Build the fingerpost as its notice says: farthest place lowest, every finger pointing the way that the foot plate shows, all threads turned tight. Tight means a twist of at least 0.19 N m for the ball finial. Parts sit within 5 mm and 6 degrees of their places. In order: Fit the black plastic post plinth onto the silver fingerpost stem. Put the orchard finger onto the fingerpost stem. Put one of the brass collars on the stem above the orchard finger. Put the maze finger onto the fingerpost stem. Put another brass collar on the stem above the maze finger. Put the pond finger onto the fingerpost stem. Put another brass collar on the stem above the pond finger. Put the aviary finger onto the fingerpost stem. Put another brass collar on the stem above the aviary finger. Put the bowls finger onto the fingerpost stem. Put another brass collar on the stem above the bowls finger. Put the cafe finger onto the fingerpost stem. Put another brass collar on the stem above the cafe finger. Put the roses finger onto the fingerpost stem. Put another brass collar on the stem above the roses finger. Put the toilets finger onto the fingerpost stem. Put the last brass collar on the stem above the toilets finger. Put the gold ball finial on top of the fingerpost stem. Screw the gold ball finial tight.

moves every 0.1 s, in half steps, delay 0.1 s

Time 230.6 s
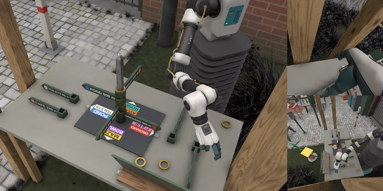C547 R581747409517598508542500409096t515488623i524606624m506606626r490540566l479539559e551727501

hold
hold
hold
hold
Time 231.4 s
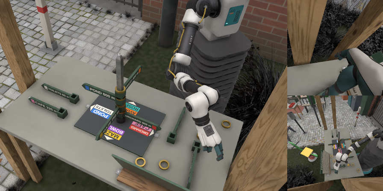C547 R581746409517598508542500409096t515488623i524606624m506606626r490540566l479539559e551727501

hold
hold
R490508506499494502500t500508501i500496501m500495499
R482520509498486504500t500516501i500488501m500488500
R473528513498478504500t499515501i500487501m500488500
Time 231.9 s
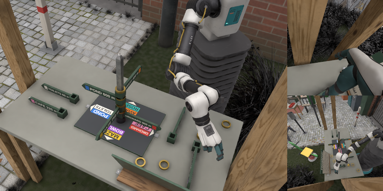C547 R580748409516598508545500411096t516493624i524603625m506603625r490540566l479539559e549727501

R472534515498470504500t499512500i500489500m500488500
R472534515496466504500t500513500i500489500m500488500
R479532514494464504500t500514500i500489500m500488500
R484530514493466501500t500513500i500489500m500488500
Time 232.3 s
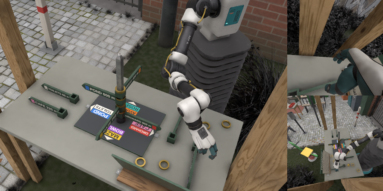C547 R574755412511599509563500422061t515510624i524586626m506587625r490540566l479539559e544725503

R487530516493466501500i500489500m500488500
R488530519491466500500t500502500i500495500m500495500
R487530521489464499500t500502500i500494500m500495500
R486532520488464496500t500503499i500497499m500498499
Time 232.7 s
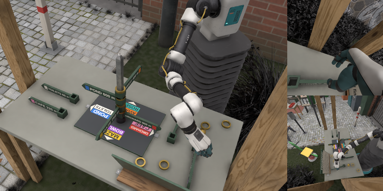C547 R572761414509599506578497437040t515520625i524575626m506575625r490540566l479539559e542725503

R486530520487466496500t500501500i500497500m500497500
R486528520485470495500t501505499i500497499m500497499
R487524518487472494500t500499500i500501500m500501500
R489516513489476495500i500501500m500501500
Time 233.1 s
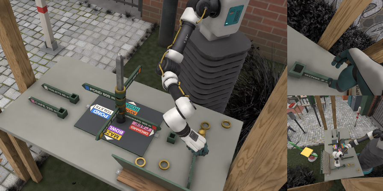C547 R568769418512599499591489460033t515523624i524571625m506572625r490540566l479539559e538724505

R493510510491482496500m500501501
R496502507495490497500
hold
hold
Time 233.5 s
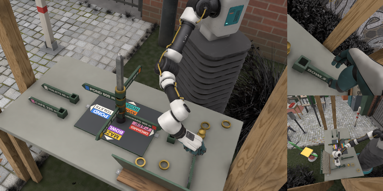C547 R567771419515599495594485471037t515521624i524573625m506573625r490540566l479539559e538724505

R501496503
hold
R503506504
R505522503
R506538501
